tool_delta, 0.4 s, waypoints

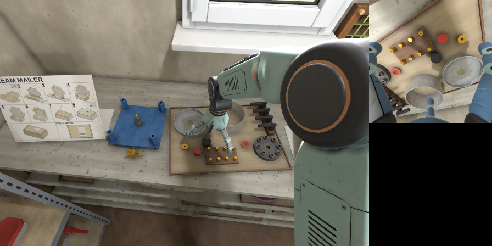R 112 602 385, 0 100 0, -57 0 82, 142, tips 0 -100 135, 86 50 136, -86 49 135. Base. Camera 1545, 0 81 59, 100 0 0

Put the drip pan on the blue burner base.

R494601504499500542500t500500500i501501499m499501499 B500500500
